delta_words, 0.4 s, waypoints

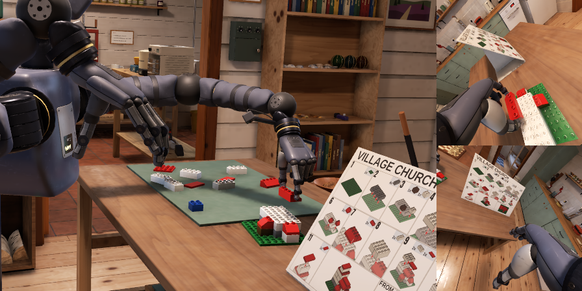R -134 186 851, 0 100 0, 100 0 -2, 96, tips 15 -12 123, 21 106 124, 4 106 125, -13 107 122, -28 104 102. L 197 383 1422, -1 100 0, -36 0 93, 38, tips 14 -12 124, 15 -84 125, 7 -45 63, -10 -43 56, -22 -42 51. Base. Camera 1295, 1 19 98, 100 -5 0

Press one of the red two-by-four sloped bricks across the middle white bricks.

R away 1 tipaway 0 L right 4 down 20 near 12 cw 6 close 15t502472494i503528495m500500500r501501501l501501501 B500500500
